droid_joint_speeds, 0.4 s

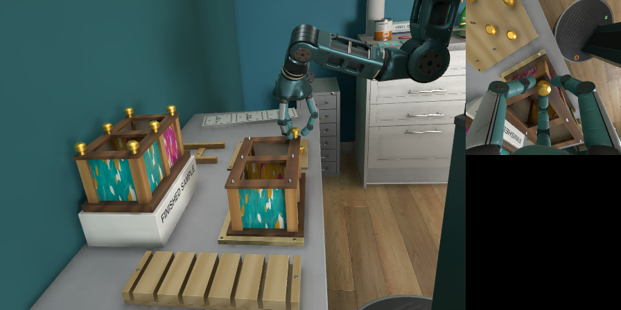R joints -64 1 110 -36 -92 -122, 280 263 155, 0 -1 -100, -100 3 0, 31, tips 0 -24 153, 21 12 153, -21 12 152. Torso joints 833. Base. Camera -560 735 525, 86 -30 -40, -37 -92 -11

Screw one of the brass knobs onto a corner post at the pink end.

[0.22, -0.16, 0.17, 0.70, 0.56, -1.19, 0.84, 0.000, 0.009, 0.000, -0.009, -0.003, -0.002, 0.010, -0.005, -0.001, 0.000, 0.000, 0.000, 0.000]
